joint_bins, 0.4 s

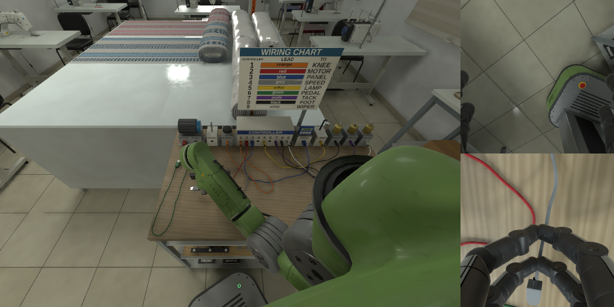R joints -12 -32 84 57 120 135 -12, 458 -153 65, 7 -14 -99, -87 48 -13, 0, tips 19 -3 147, 18 6 148, -18 4 148, -18 -5 147. L joints 54 -17 52 78 62 -151 121, 299 500 26, 0 0 -100, 38 -93 0, 126, tips 18 74 147, 18 -74 147, -18 -74 147, -18 74 147. Torso joints 728. Base. Head -30 50. Camera 99 -37 721, 56 -32 -76, -50 -87 0

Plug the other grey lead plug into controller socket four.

117 111 112 153 150 100 124 0 128 128 128 128 128 128 128 128 128 128 128 128 128 128 128 128 128 128 128 255 128 128 128 128 128 128 128 128 128 128 128 128 128 128 128 128 128 128
